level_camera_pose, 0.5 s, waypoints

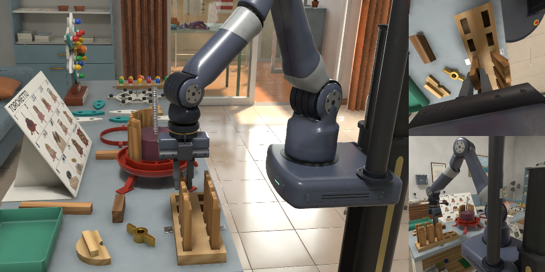R -38 462 925, 0 100 0, 99 0 13, 17. Base. Camera 587, 1 35 94, 100 -2 0
R491615481500600500599500513017 B500500500

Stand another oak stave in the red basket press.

R491611481500600500599500513000 B500499501
